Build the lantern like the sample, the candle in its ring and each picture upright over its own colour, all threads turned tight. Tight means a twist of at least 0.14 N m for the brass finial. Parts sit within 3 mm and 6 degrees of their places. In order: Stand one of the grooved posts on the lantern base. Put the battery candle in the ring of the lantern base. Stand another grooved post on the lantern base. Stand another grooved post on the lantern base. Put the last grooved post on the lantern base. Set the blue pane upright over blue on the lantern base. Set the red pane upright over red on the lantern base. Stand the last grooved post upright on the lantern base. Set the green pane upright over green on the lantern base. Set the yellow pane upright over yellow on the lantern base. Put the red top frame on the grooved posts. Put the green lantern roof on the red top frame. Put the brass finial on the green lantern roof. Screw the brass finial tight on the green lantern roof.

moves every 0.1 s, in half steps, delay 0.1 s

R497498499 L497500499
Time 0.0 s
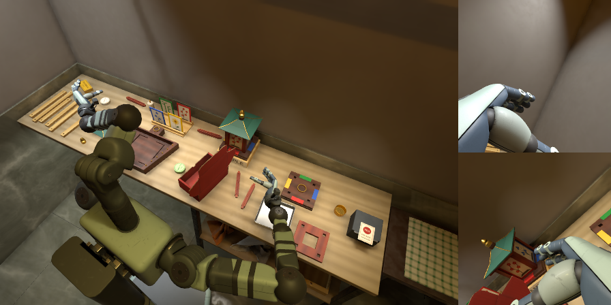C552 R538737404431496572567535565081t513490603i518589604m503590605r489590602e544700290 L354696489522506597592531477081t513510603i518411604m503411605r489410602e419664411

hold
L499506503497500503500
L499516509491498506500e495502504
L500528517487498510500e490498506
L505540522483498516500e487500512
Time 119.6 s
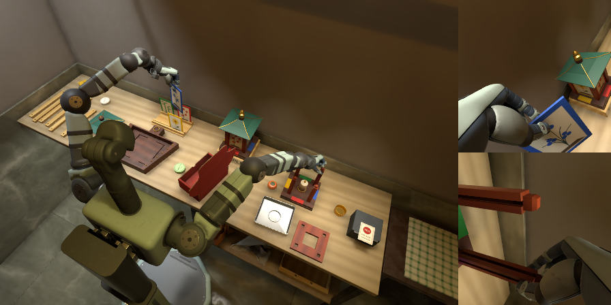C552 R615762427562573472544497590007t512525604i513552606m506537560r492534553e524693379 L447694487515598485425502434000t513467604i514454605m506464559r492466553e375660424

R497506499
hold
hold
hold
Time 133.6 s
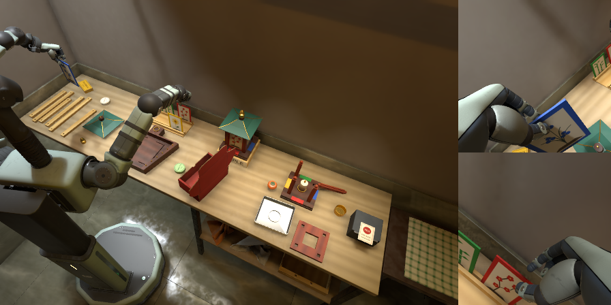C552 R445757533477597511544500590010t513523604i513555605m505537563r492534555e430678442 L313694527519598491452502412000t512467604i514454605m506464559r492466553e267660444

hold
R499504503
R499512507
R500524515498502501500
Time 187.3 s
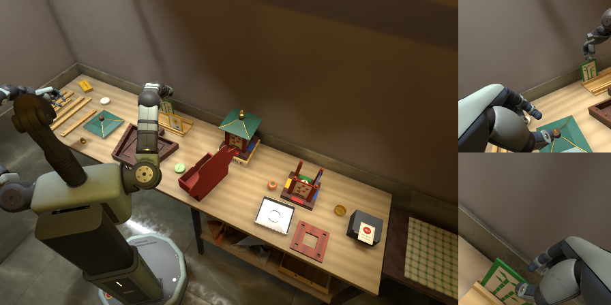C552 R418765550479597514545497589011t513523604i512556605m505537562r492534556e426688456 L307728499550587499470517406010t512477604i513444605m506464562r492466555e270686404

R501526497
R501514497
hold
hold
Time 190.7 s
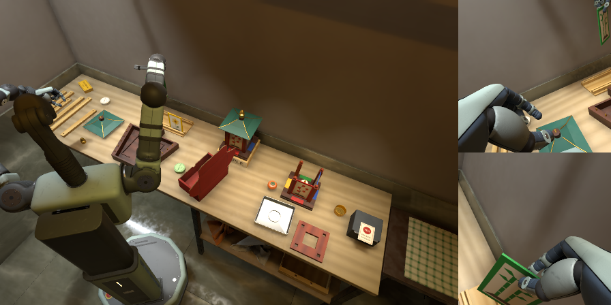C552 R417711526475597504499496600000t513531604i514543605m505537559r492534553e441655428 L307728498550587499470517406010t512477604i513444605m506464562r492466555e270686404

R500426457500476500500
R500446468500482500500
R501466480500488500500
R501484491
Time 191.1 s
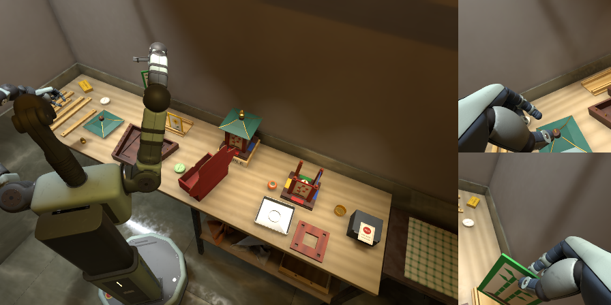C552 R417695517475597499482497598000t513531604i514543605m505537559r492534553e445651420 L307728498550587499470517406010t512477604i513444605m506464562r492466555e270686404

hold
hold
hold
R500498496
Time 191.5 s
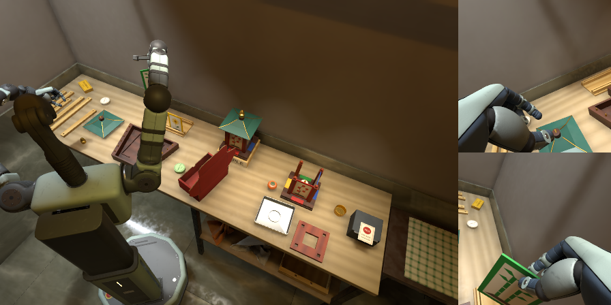C552 R417693516475597498479497598000t513531604i514543605m505537559r492534553e446651420 L307728499550587499470517406010t512477604i513444605m506464562r492466555e270686404

hold
B498497496
B493489484
B486478467
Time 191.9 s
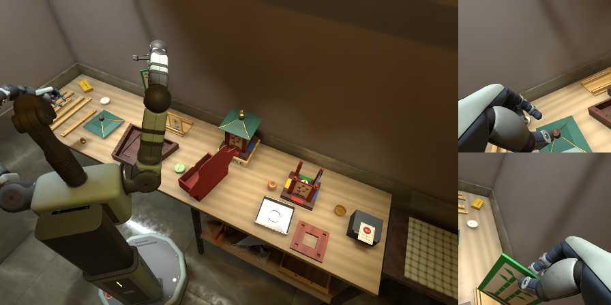C552 R417693516475597498480497598000t513531604i514543605m505537559r492534553e447651419 L308728499550587499469517406010t512477604i513444605m506464562r492466555e270686404

B479469451
B474462441
B472459437
B472459438
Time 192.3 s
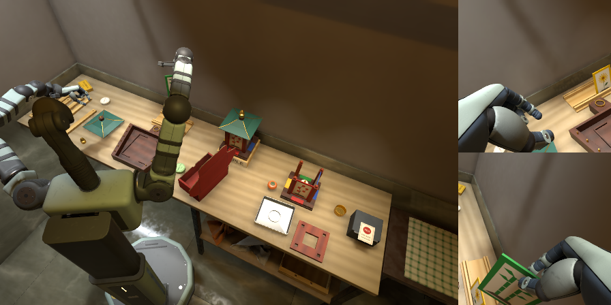C552 R453694504475597501493497600000t513531604i514543605m505537559r492534553e469651403 L342728502549587492457517411010t512477604i513444605m506464562r492466555e291686413

B475464444
B480472455
B487482470
B494491486
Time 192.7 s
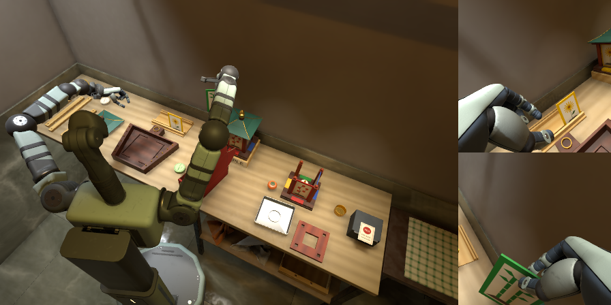C552 R496693480475597506511496599000t513531604i514543605m505537559r492534553e492651380 L386728497547587484442516420010t512477604i513444605m506464562r492466555e320686420

B498493490
B497484478
B493471461
B490460447
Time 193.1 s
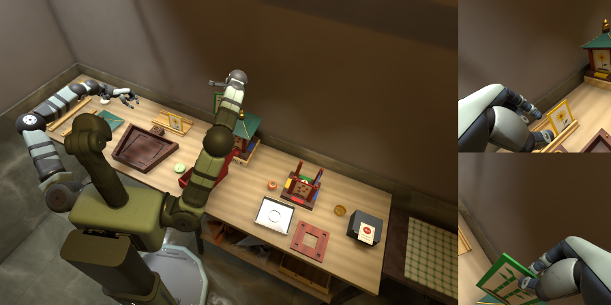C552 R504693475477597507516497599000t513531604i514543605m505537559r492534553e499651373 L396729497547586481438517423010t512477604i513444605m506464562r492466555e329686422

B488453439
B487451436
B487453439
B489460447
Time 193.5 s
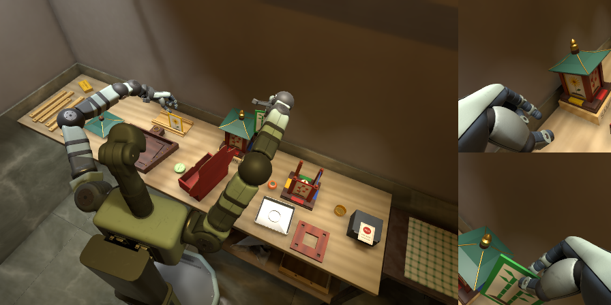C552 R555694441477597512536497593000t513531604i514543605m505537559r492534553e527651341 L453728486541587472423516438010t512477604i513444605m506464562r492466555e372686428

B492470460
B495482475
hold
hold
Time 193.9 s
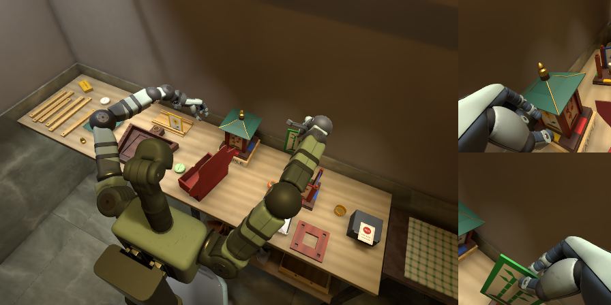C552 R575693421479597514546497589000t513531604i514543605m505537559r492534553e535651328 L479728476538587468417516446010t512477604i513444605m506464562r492466555e389686427

hold
hold
R507500491
hold
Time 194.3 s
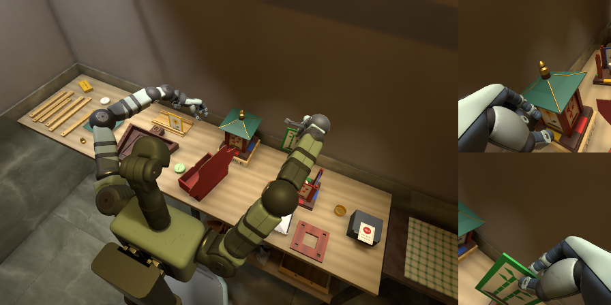C552 R572693423480597514545497589000t513531604i514543605m505537559r492534553e535651329 L476729478538587468417517446010t512477604i513444605m506464562r492466555e388686427

hold
hold
hold
L489504504501498502500
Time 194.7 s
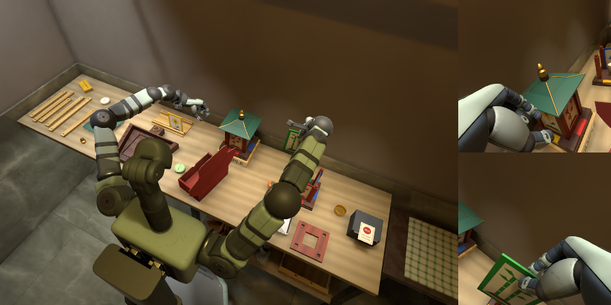C552 R574693422479597514545497589000t513531604i514543605m505537559r492534553e535651329 L477728477538587468417517446010t512477604i513444605m506464562r492466555e388686427

L479510513501494504500
L463520526500488506500
L448530538501482508500
L437536547502478510500
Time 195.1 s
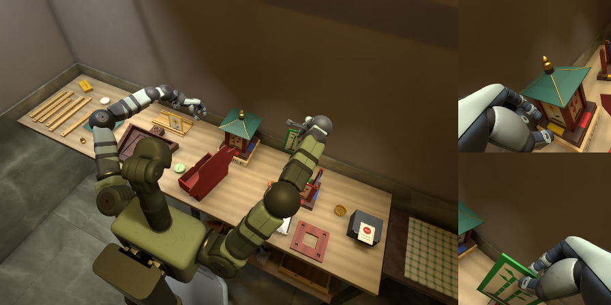C552 R573693422479597514545497589000t513531604i514543605m505537559r492534553e535651329 L473731481537588470420514442010t512477604i513444605m506464562r492466555e387686427

L432540551501478513500
L432540551501478513500
L434540550501478513500
L434538550503478512500
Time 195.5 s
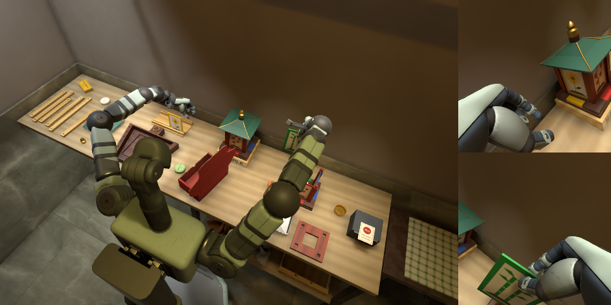C552 R573693422479597514545497589000t513531604i514543605m505537559r492534553e535651329 L458740493534591477430509430010t512477604i513444605m506464562r492466555e385688427

L434538550503478512500
L433540548501478513500
L435538548501478513500
L439536546503478512500
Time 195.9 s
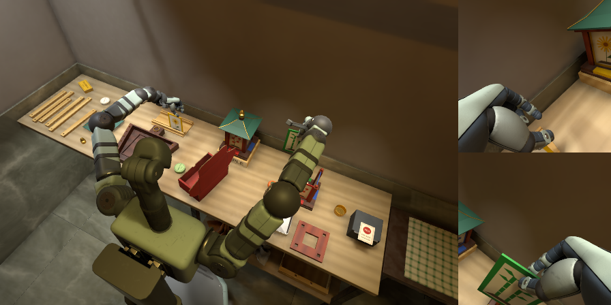C552 R573693422479597514545497589000t513531604i514543605m505537559r492534553e535651329 L443749505529594483442503419010t512477604i513444605m506464562r492466555e385691429

L444532542502480510500
L458522530501486508500
L476514516501492504500
L491506506501496502500
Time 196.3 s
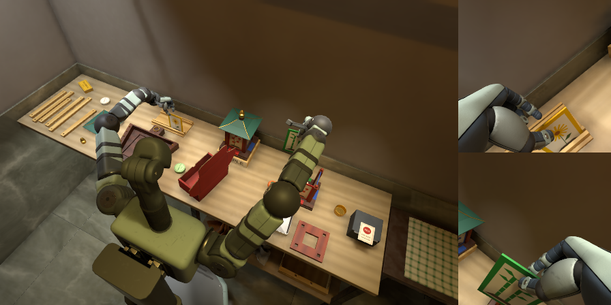C552 R573693422480597514545497589000t513531604i514543605m505537559r492534553e535651329 L431756515524596488454500411010t512477604i513444605m506464562r492466555e388695431

hold
L500496496
hold
hold
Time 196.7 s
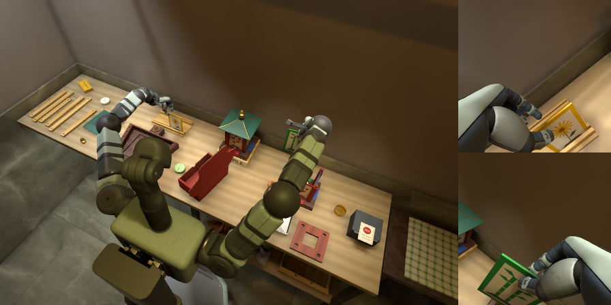C552 R573693422479597514545497589000t513531604i514543605m505537559r492534553e535651329 L430757516523597488455500410010t512477604i513444605m506464562r492466555e389696431

hold
L504504499
L508510503
L515520509499500503500
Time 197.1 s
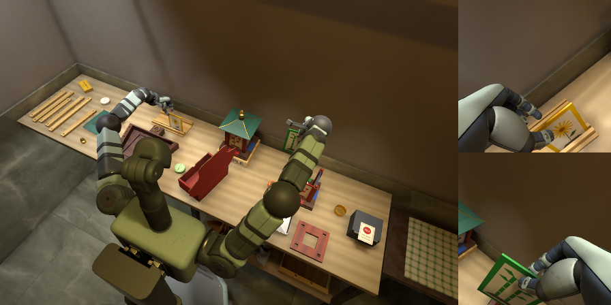C552 R573693422480597514545497589000t513531604i514543605m505537559r492534553e535651329 L430758516523597488455500410010t512477604i513444605m506464562r492466555e390697432

L518530512497500503500
L516534509496500501500
L510532504
L504528500
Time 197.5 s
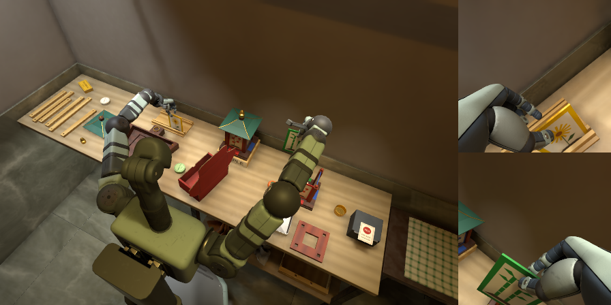C552 R573693422479597514545497589000t513531604i514543605m505537559r492534553e535651329 L433764519522597486455497411010t512477604i513444605m506464562r492466555e396702434

L500524496
L498514494
hold
hold
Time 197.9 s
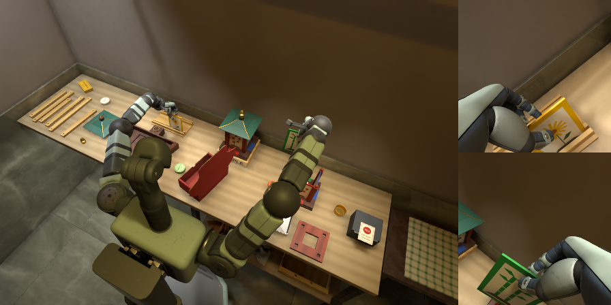C552 R573693422480597514545497589000t513531604i514543605m505537559r492534553e535651329 L434769519522597486455497411010t512477604i513444605m506464562r492466555e397706435

Lt500498500i500502500
Lt500495500i500506500
hold
Lt500495500i501506500
